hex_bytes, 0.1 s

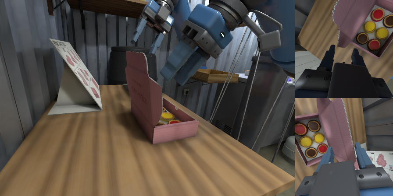R -12 -16 458, -37 85 -37, -84 -48 -26, 56. L 63 46 296, -49 86 16, 70 28 66, 45. Base. Camera 1068, 2 32 95, 100 -7 0

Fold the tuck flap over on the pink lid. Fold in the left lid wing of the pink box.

80E84982D7F78027CB66580D7B58197F481483F854800800800
